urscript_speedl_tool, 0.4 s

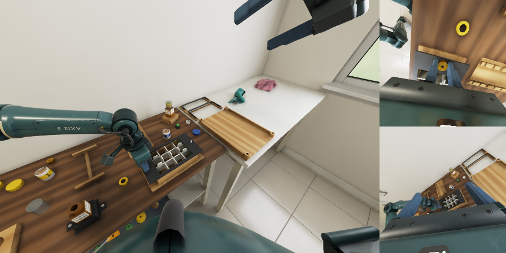R 136 20 306, -57 52 64, 82 40 41, 110. L -173 425 265, 0 100 0, -64 1 77, 23. Base. Camera 499, 0 66 75, 100 0 0

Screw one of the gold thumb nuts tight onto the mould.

speedl(in_tool([0.000, 0.000, 0.000, 0.00, 0.00, 0.00]), a=5) # right
rq_move(0) # right
speedl(in_tool([0.000, 0.000, -0.001, 0.01, 0.01, -1.35]), a=5) # left
rq_move(167) # left
set_base([0.000, 0.000, 0.000])
